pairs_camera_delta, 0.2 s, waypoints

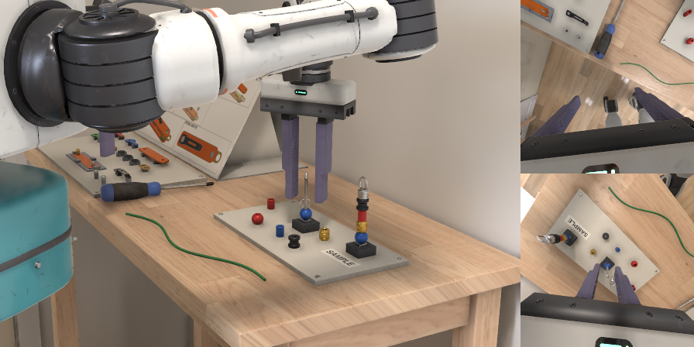R 68 26 1271, 0 96 29, -89 -13 43, 35. L -287 -47 1305, 0 96 28, 89 13 -43, 128. Base. Camera 448, 0 -96 -28

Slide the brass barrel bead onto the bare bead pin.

R: position x=+3 y=-38 z=-17 rotation rx=-0.1 ry=+0.0 rz=+0.0 grip=-4 | L: position x=+0 y=-1 z=+0 | base forward=+0 left=+0 turn_left=+0.0
